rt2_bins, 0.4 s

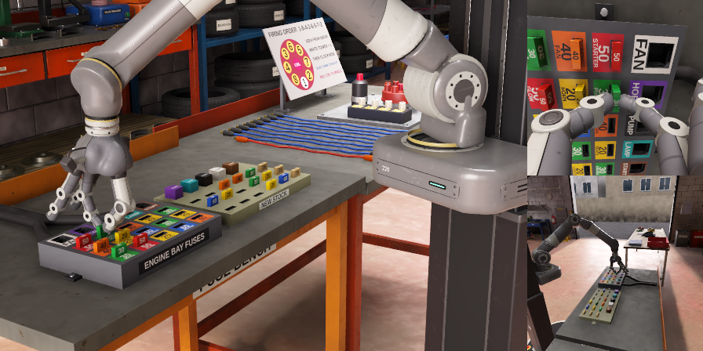R 579 -349 46, 3 -7 -100, 37 -93 7, 1, tips 0 -12 174, 30 105 172, 0 12 177, -30 108 170. Base. Camera 1146 989 563, -55 -79 -29, -82 58 -2

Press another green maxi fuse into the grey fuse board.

0 127 130 125 128 128 128 255 128 128 128 128 128 128 128 128 128 128 128 128 128 128 128
